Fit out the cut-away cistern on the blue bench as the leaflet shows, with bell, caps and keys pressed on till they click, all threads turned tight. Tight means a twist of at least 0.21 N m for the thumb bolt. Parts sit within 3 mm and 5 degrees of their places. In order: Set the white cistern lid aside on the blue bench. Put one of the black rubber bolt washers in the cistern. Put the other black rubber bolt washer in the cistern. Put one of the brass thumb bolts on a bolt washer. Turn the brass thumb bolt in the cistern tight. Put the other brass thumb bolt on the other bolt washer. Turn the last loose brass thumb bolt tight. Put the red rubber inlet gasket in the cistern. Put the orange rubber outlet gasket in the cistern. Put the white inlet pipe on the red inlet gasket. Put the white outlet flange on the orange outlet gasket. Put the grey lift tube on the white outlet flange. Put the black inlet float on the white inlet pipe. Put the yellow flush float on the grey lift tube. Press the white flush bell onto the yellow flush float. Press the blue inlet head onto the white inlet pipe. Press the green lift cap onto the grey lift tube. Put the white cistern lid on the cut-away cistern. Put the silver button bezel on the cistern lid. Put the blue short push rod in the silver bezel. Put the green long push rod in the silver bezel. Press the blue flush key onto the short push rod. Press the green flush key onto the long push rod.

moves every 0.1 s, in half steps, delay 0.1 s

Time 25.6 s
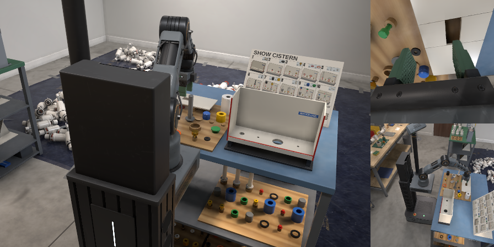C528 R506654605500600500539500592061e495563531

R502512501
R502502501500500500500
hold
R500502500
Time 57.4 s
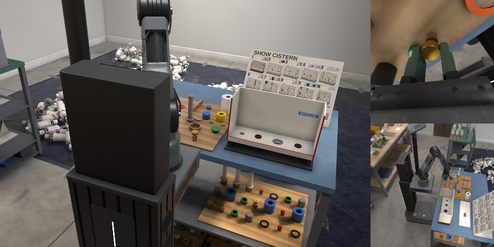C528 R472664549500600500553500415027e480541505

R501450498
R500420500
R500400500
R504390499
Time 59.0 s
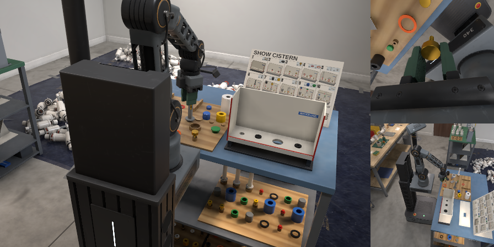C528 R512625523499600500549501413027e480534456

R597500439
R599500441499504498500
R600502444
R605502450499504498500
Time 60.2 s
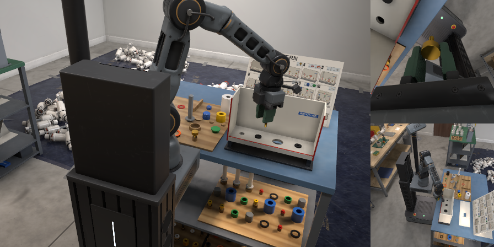C528 R577626495499600500543501410027e505535475

R608532507498504499500
R595548530498504499500
R582560547
R570568558501502498500
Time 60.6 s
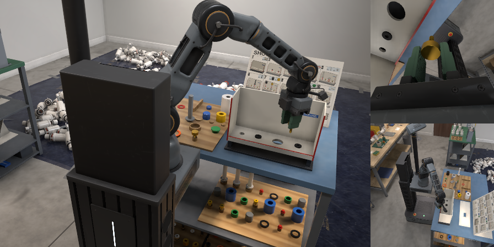C528 R598631496499600500541500409027e525543479

R562570560
R541562543501502498500
R522550525
R508530509
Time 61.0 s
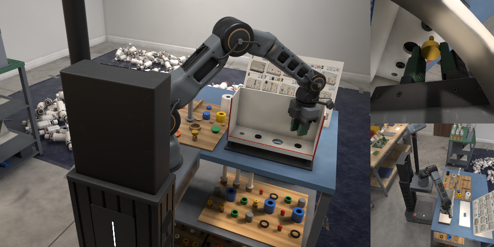C528 R611645507499600499540500408027e539555485

R503512503
hold
hold
R500502500
R500506500
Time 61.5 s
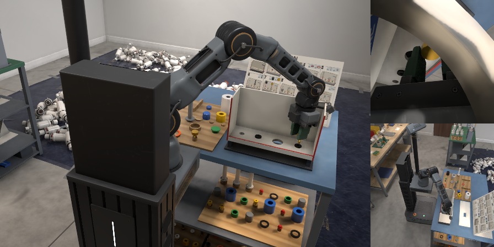C528 R612649508500600500539500408027e541557486

R500510500
R500512500
R500512500
R500512500
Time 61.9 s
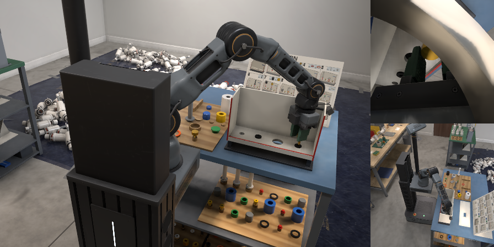C528 R612650508500600500539500408027e541558487

R500512500
R500516500
R500500500
hold
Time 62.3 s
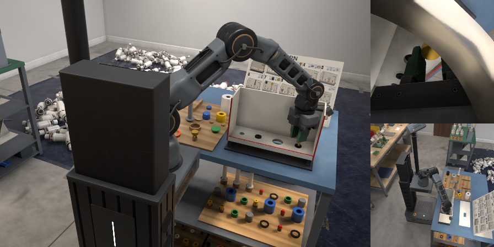C528 R612651508500600500539500408027e542558487

hold
hold
hold
hold
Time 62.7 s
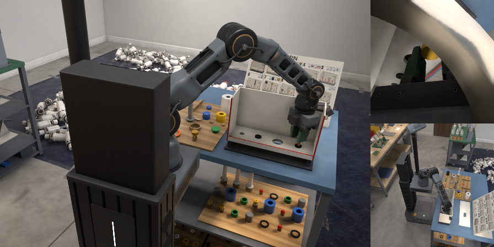C528 R612651508500600500539500408027e542558487

R500500500
R500504500
R500508500
R498510499
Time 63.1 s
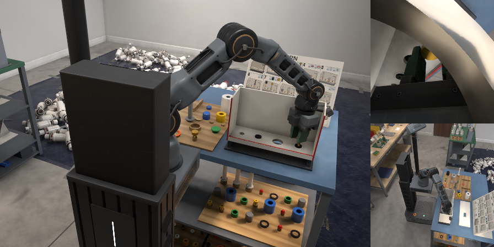C528 R612652508500600500539500408027e542558487

R498510499
R500512500
R500510500
R499510502
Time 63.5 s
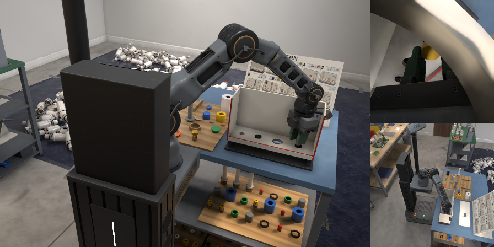C528 R611654508500600500539500408027e542559487

R499512502
R500512500
R499510502
R499514502
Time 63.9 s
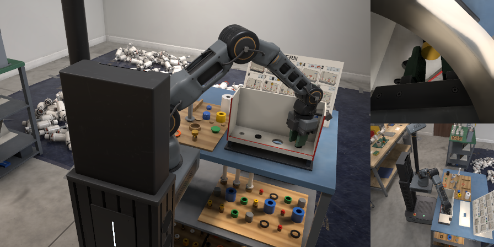C528 R611656508500600500539500408027e543560487

R499518502
R502500501
hold
hold
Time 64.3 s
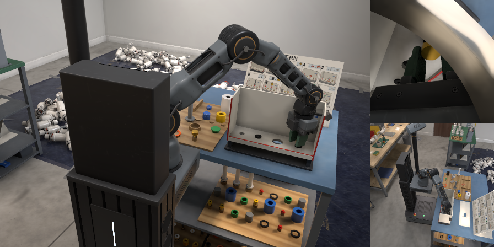C528 R611656508500600500539500408027e543560487

hold
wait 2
R498500506500544500506
R499500510500588500500
R501500511500608500500
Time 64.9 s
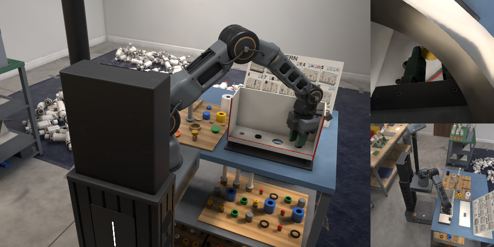C528 R611656508500600500529500404027e543560487

R501500511500602500510
R502500507500568500507
hold
R500500500500500500500
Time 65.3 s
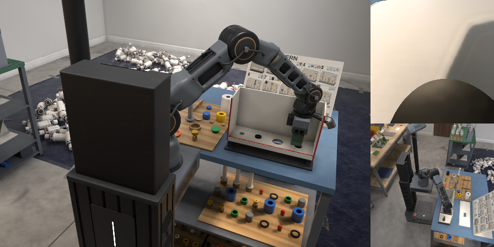C528 R611656510499600500464500407037e543560488

R498500499500482500500
R499500496500444500500
R498500491500408500500
R501500490500390500500
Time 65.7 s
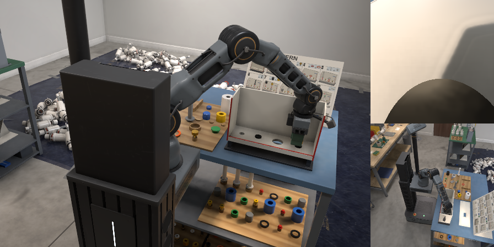C528 R611656510499600500479500402034e543560488

R501500490500386500500
R505500491500384500500
R507500492500388500490
R506500493500398500500
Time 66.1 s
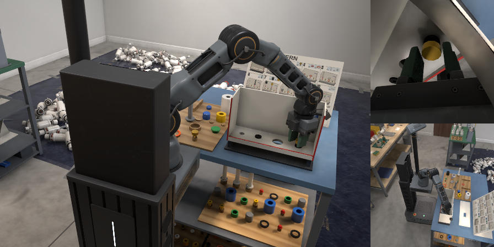C528 R612656508500600500556500417034e543560487

R506500495500418500500
R503500497500456500500
R500500500500494500500
R498500501500534500500
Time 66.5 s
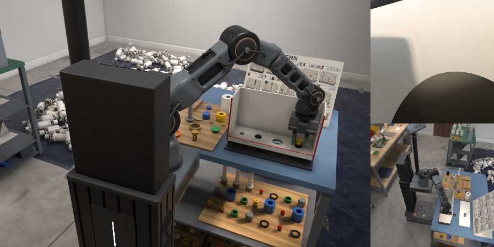C528 R613656507500600500592500461028e544560486

R495500503500568500500
R494500507500592500495
R493500508500608500500
R495500509500614500500
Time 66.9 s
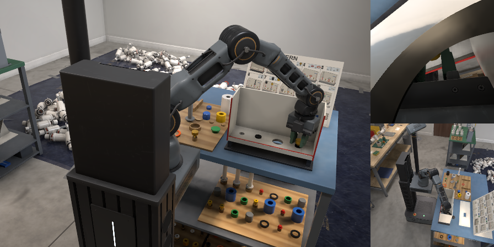C528 R612656507500600500568500427027e543560487

R497500512500614500500
R499500512500616500500
R501500511500606500510
R500500508500570500507
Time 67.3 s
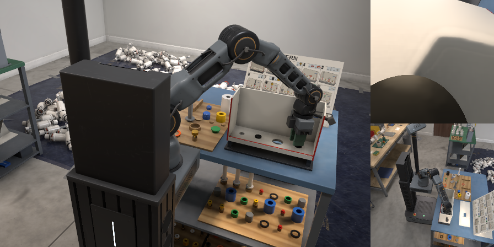C528 R611656509500600500492500400027e543560488

hold
R499500502500500500500
R501500498500482500500
R500500494500444500500
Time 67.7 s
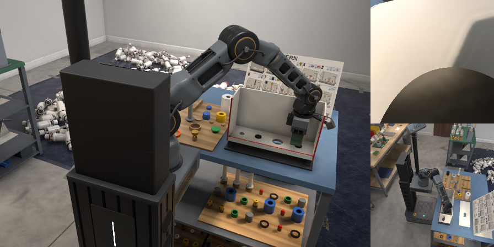C528 R611656510500600500463500407037e543560488

R498500491500408500500
R499500489500390500500
R501500490500386500500
R505500491500384500500
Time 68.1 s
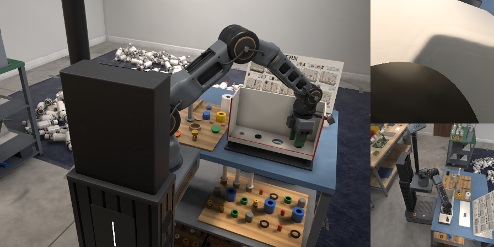C528 R611656509500600500518500402034e543560487

R507500492500386500490
R506500493500400500500
R506500495500420500500
R503500497500454500500
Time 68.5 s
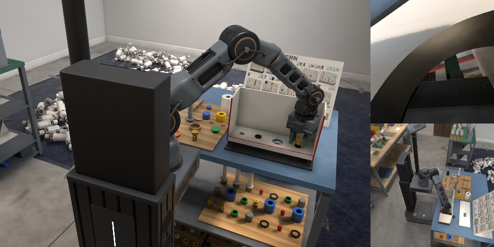C528 R612656507500600500582500443034e544560487

R500500500500494500500
R497500503500534500500
R494500505500566500500
R494500507500592500495
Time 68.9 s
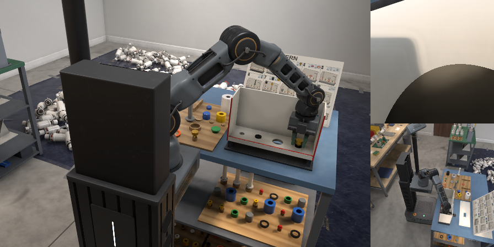C528 R613656507500600500588500452028e544560487

R493500508500608500500
R495500509500614500500
R497500512500614500500
R499500512500616500500
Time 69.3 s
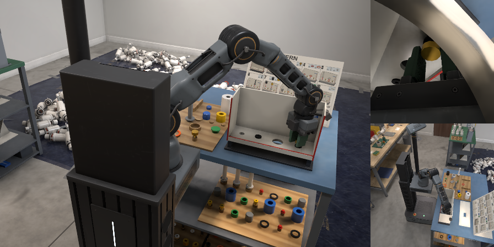C528 R611656508500600500533500406027e543560487

R501500511500606500500
R500500506500568500500
R501500504500526500500
hold
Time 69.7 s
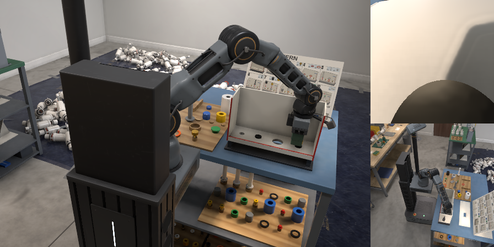C528 R611656510500600500465500406027e543560488

hold
R499500502500500500510
R499500502500500500506
R500500500500496500500
R498500499500482500500
R499500496500444500500
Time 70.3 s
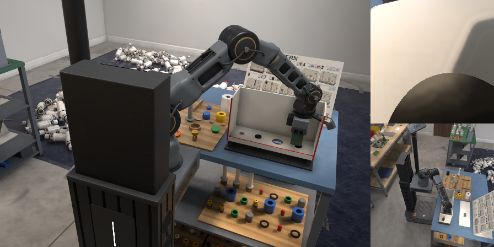C528 R612656510500600500463500407031e543560488

R500498492500408500500
R501498490499390502500
R501500490499386502500
R503502490500386500500
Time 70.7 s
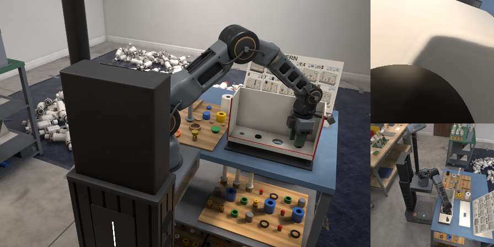C528 R611656509500600500518500402033e543560487

R505500491500388500490
R506498493500398500500
R507500496500418500500
R505500497500456500500
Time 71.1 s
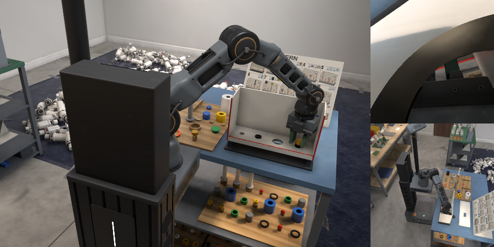C528 R612656507500600499583500444033e544560487

R500500500500494500500
R498500501500534500500
R495500503500568500495
R494500507500594500500
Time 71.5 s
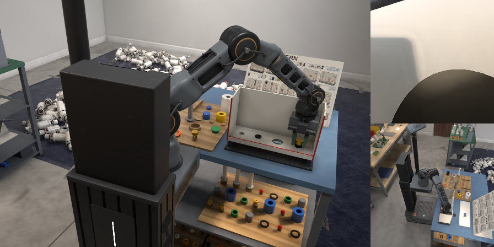C528 R613656507500600500588500453027e544561487

R493500508500606500500
R495500509500614500500
R497500512500614500500
R499500512500614500500
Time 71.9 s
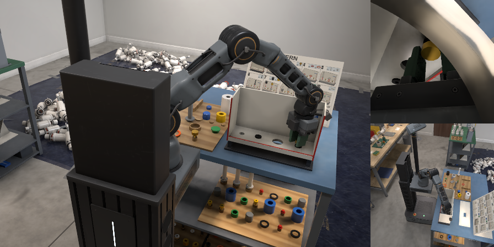C528 R612656508499600500533500406027e543560487

R501500511500608500510
R500500508500570500506
R499500504500526500500
R499500502500500500500
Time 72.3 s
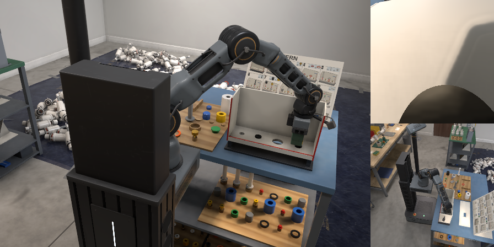C528 R612656510499600500464500407027e543560488

R498500499500482500500
R500500494500444500500
R498500491500408500500
R501500490500390500500
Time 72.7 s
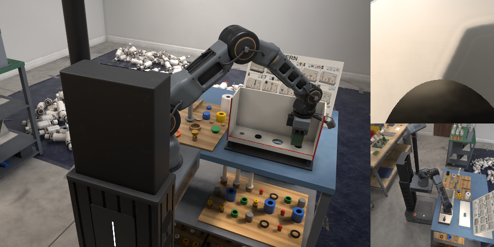C528 R611656510499600500479500402033e543560488

R503500490500386500500
R505500491500386500500
R505500491500388500491
R506500493500398500500
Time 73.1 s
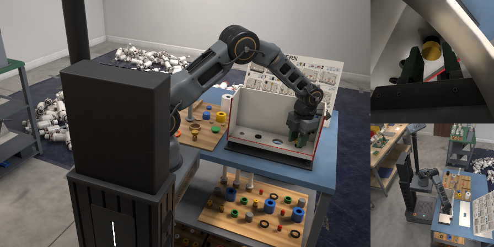C528 R612656508500600500556500417033e543560487

R506500495500418500500
R502500499500456500500
R500500500500492500500
R498500501500534500500
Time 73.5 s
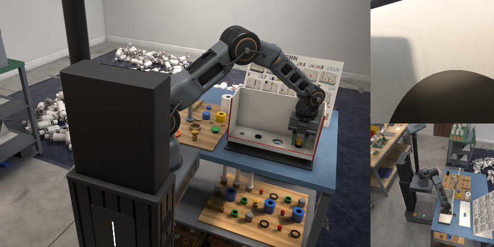C528 R613656507500600500592500460027e544561487

R494500505500568500496
R494500507500592500500
R493500508500608500500
R495500511500614500500
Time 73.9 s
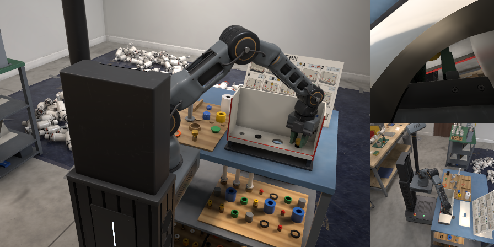C528 R612656507500600500568500427027e544560487

R497500512500614500500
R499500512500614500500
R501500511500608500500
R500500506500568500500
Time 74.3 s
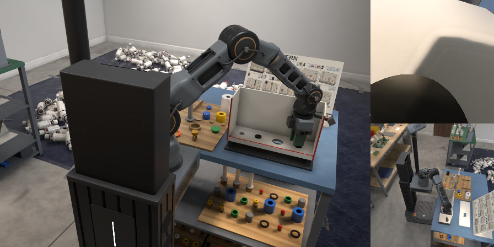C528 R611656509500600500493500400027e543560488

R501500504500528500500
R499500502
hold
R499500502500498500510
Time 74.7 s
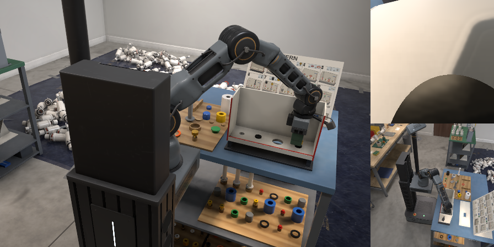C528 R612656510500600500462500407027e543560488

R499500502500498500507
hold
R500500500499494502500
R498500499499480502500
R499500496500444500500
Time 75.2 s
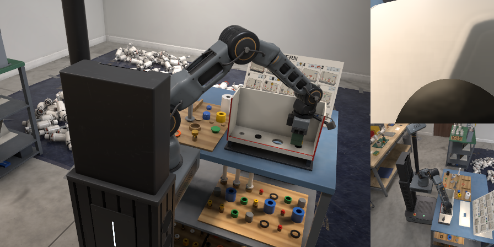C528 R611656510499600500465500406027e543561488

R498500493500408500500
R500500492500388500500
R503500490500386500500
R505500489500386500500
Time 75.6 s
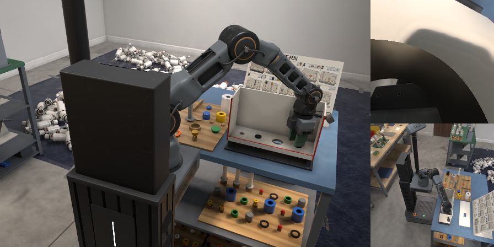C528 R611656509499600500529500404034e543560487

R505500491500388500490
R506500493500400500500
R505500497500418500500
R502500499500454500500
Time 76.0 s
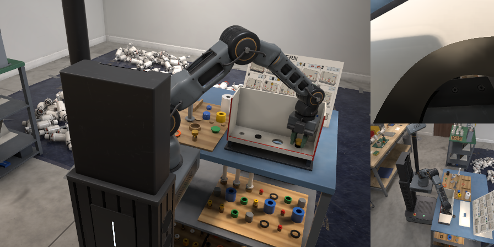C528 R613656507500600500587500450028e544560487

R500500500500492500495
R498500501500536500500
R494500505500568500500
R494500507500594500500
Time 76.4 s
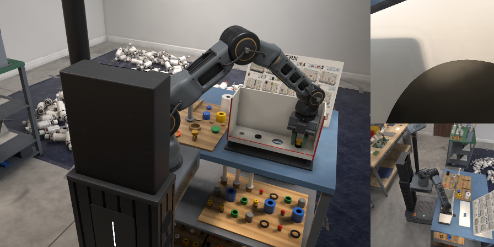C528 R613656507500600499585500447027e544561487

R493500508500606500500
R495500509500614500500
R497500512500616500500
R499500512498616499500
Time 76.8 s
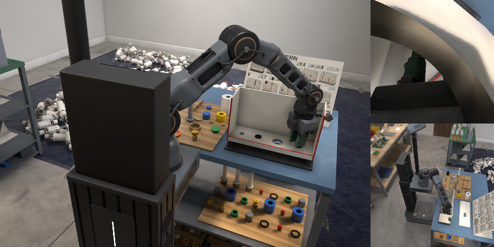C528 R611656508499600500524500403027e543560487

R501500511498606499510
R500500508500570500506
hold
R499500502500498500500
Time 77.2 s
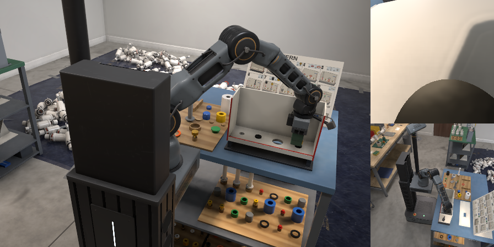C528 R611656510499600500463500407033e543561488

R501500498500482500500
R500500494500446500500
R498500491500408500500
R501500490500390500500
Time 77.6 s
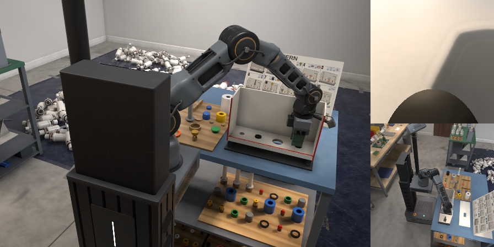C528 R611656509499600500488500401033e543561488

R503500490500386500500
R505500491500386500500
R505500491499386502491
R506500493499398502500
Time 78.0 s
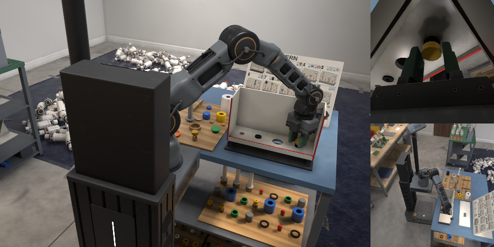C528 R612656508500600499565500424033e543560487

R506500495500418500500
R503500497500456500500
R501500498500494500500
R496500501500534500500
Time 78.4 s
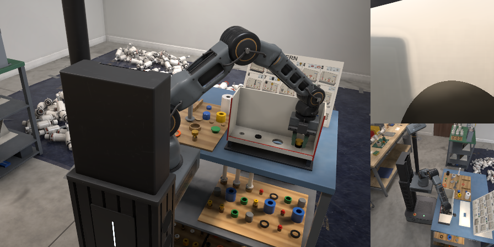C528 R613656507500600499592500461028e544561487

R495500503500568500500
R492500506500594500495
R493500508500606500500
R495500509500612500500
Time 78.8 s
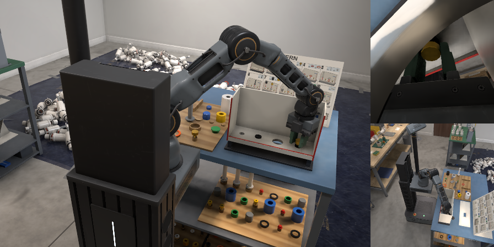C528 R612656507499600499561500421027e544560487

R497500512500614500500
R499500512498614499500
R499500510498608499500
R500500508500568500500
